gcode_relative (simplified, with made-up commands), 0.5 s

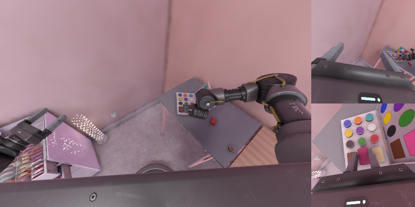R 537 -259 47, 66 -10 -75, -15 -99 0, 30. L 392 435 255, 91 -41 -7, -40 -91 9, 110. Camera 125 -4 649, 61 -3 -79, -6 -100 0

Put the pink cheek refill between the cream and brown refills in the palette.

T1 G91 G1 X-0.4 Y-0.6 Z-18.6 A0.0 B0.0 C0.0 S19.2
